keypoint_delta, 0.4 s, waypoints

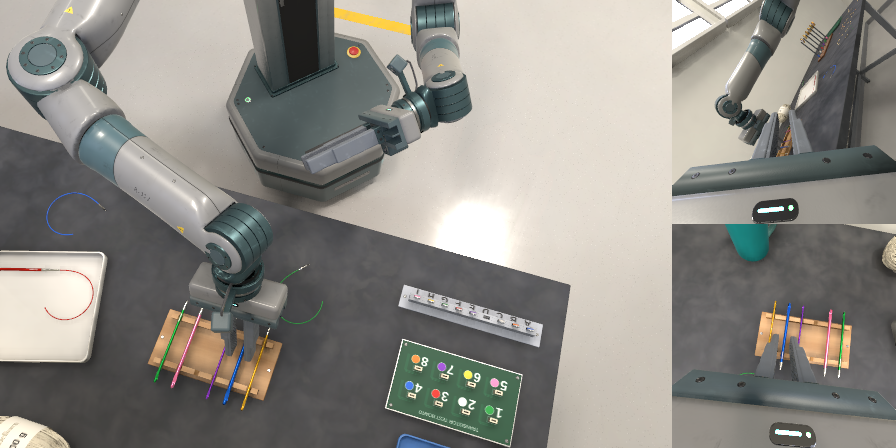R -154 866 114, -11 91 -41, -96 0 28, 20. L -39 768 395, -88 0 -48, -32 75 58, 19. Camera 1775, 0 94 35, 100 0 0

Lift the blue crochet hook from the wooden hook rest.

R498524496493500502502499499 L500500500499501499499500499
